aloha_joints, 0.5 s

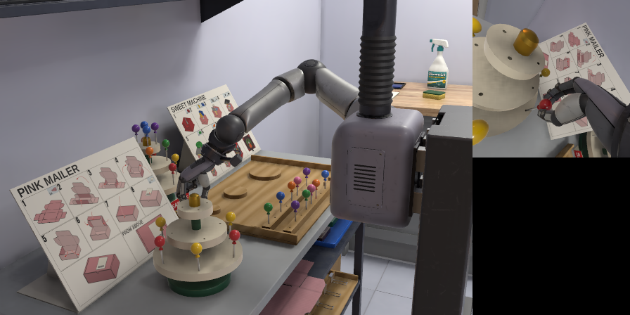R joints 113 40 62 117 -108 -42 51, 473 8 154, -1 3 -100, 80 60 1, 18, tips 13 23 104, 20 54 105, 5 54 105, -8 36 47. Torso joints 827. Base. Camera -163 1025 676, 43 -84 -32, -90 -44 -3
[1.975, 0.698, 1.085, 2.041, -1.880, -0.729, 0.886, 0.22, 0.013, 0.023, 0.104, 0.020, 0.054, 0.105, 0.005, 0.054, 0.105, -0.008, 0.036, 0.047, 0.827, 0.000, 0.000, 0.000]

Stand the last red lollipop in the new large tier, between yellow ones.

[1.962, 0.692, 1.078, 2.038, -1.903, -0.720, 0.900, 0.04, 0.015, 0.043, 0.098, 0.019, 0.043, 0.102, 0.005, 0.044, 0.101, -0.008, 0.035, 0.047, 0.827, 0.000, 0.000, 0.000]
